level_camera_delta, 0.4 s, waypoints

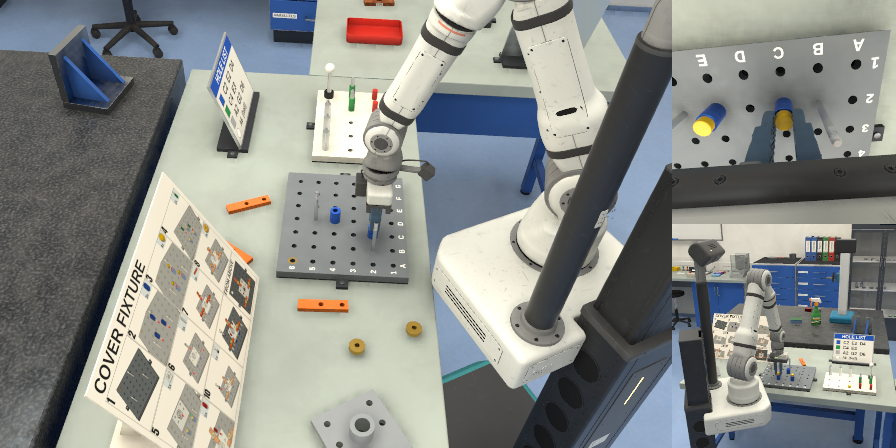R 117 902 928, 0 100 0, -3 0 -100, 16. Base. Camera 1816, 3 70 71, 100 -4 0

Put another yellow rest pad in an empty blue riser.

R500500500500500500515 B500500500
